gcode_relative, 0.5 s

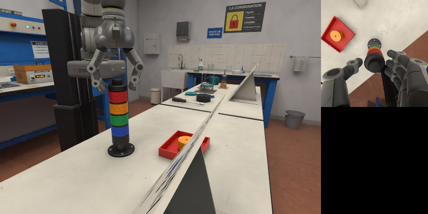R 351 -371 1102, 0 0 -100, -91 -42 0, 66, tips 0 -46 176, 30 43 178, 0 43 178, -30 43 178. Base. Camera 589 -864 1191, -19 94 -29, 98 20 1

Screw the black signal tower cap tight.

G91 G1 X0.3 Y-0.2 Z-0.2 A-0.1 B0.2 C56.1 S65.9
